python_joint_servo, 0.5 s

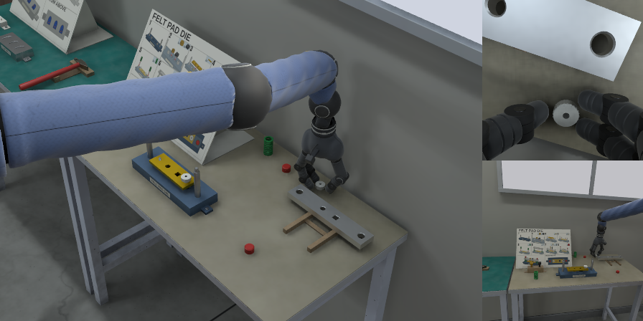R joints 83 43 -112 48 -62 11 18, 929 -639 24, 7 -2 -100, 15 99 -1, 27, tips 0 -25 177, 15 24 178, -15 25 178. Torso joints 805. Base. Camera -422 -1036 1221, 71 33 -63, 42 -91 0
arm.servo_j([1.449, 0.750, -1.952, 0.835, -1.089, 0.199, 0.317])
arm.gripper.move(0.027)
arm.move_thumb(0.000, -0.025, 0.177)
arm.move_index(0.015, 0.024, 0.178)
arm.move_middle(-0.015, 0.025, 0.178)
torso.move(0.805)
base.move(0.000, 0.000, 0.000)

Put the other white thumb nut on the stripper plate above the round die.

arm.servo_j([1.448, 0.749, -1.952, 0.834, -1.088, 0.199, 0.317])
arm.gripper.move(0.016)
arm.move_thumb(0.000, -0.020, 0.177)
arm.move_index(0.015, 0.020, 0.178)
arm.move_middle(-0.015, 0.019, 0.178)
